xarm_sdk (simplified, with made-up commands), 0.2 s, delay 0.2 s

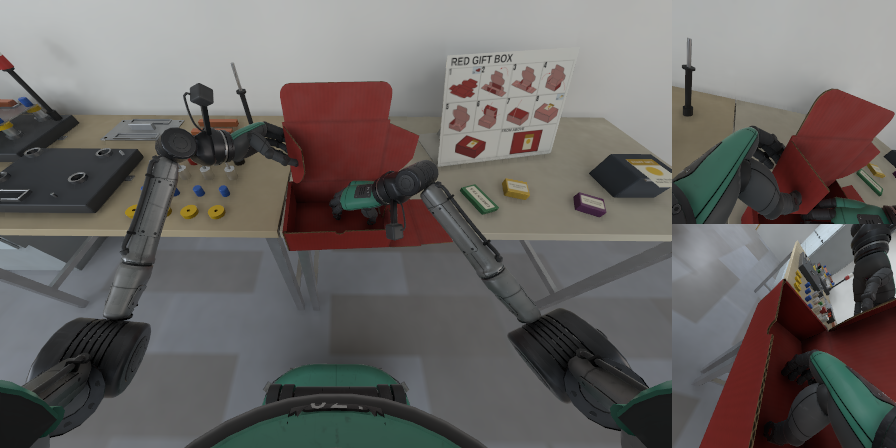R 504 -47 818, 24 -4 -97, 26 97 2, 69, tips 15 5 124, 21 89 126, 4 89 125, -13 90 122, -28 92 108. L 574 95 970, 0 -87 -49, -100 0 0, 45, tips 15 -13 124, 21 -73 125, 4 -74 125, -12 -74 122, -27 -74 109. Base. Head 0 45. Camera 136 0 1276, 61 0 -80, 0 -100 0
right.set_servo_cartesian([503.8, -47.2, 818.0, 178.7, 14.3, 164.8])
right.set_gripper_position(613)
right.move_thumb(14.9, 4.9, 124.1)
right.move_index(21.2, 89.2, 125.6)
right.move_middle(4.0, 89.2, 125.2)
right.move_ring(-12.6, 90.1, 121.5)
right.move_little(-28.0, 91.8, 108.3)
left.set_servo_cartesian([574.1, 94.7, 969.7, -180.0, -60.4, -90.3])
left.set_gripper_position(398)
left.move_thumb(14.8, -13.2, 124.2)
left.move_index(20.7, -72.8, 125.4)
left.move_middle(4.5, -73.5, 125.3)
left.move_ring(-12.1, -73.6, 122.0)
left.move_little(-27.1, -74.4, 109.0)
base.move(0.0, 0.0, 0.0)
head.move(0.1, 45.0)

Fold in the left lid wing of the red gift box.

right.set_servo_cartesian([503.4, -48.2, 806.5, 180.3, 13.8, 165.2])
right.set_gripper_position(598)
right.move_thumb(16.9, 7.6, 124.2)
right.move_index(22.8, 89.4, 125.9)
right.move_middle(4.0, 89.4, 125.2)
right.move_ring(-12.7, 90.3, 121.6)
right.move_little(-27.9, 92.3, 108.4)
left.set_servo_cartesian([580.6, 84.8, 967.8, -179.8, -60.4, -88.3])
left.set_gripper_position(339)
left.move_thumb(14.8, -12.2, 124.2)
left.move_index(20.7, -64.6, 125.4)
left.move_middle(4.5, -65.3, 125.4)
left.move_ring(-12.1, -63.6, 122.0)
left.move_little(-27.0, -66.0, 109.0)
